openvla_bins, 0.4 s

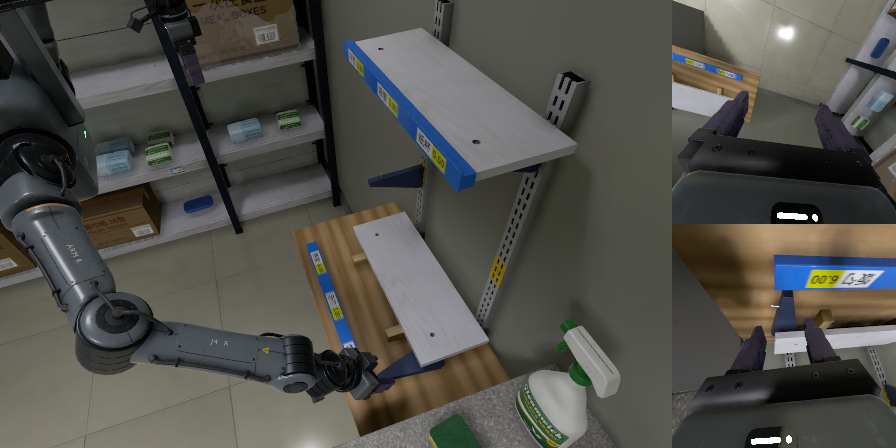R 98 336 886, 58 28 76, -53 -58 62, 54. L -353 -379 970, 8 69 72, -44 -63 65, 94. Base. Camera 954, -8 -69 -72

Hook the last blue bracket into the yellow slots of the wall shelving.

140 139 151 130 128 128 146 128 128 128 128 128 128 255 128 128 128
